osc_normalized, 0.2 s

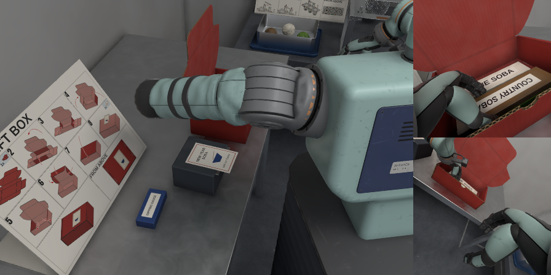R 408 -98 972, 0 1 -100, 64 77 0, 49, tips 13 9 105, 17 70 105, 3 70 105. L 432 217 838, 41 -19 -89, -41 -91 0, 46, tips 13 -9 105, 18 -68 105, 3 -68 106. Base. Camera -461 409 1556, 74 -8 -67, -12 -99 -1

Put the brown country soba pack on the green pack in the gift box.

[0.000, 0.000, 0.000, 0.000, 0.000, 0.000, -0.21, 0.000, 0.000, 0.000, 0.000, 0.000, 0.000, 0.000, 0.000, 0.000, 0.000, 0.000, 0.000, 0.000, 0.000, 0.000, -0.20, -0.001, -0.006, 0.000, 0.000, 0.000, 0.000, 0.000, 0.000, 0.000, 0.000, 0.000, 0.000]
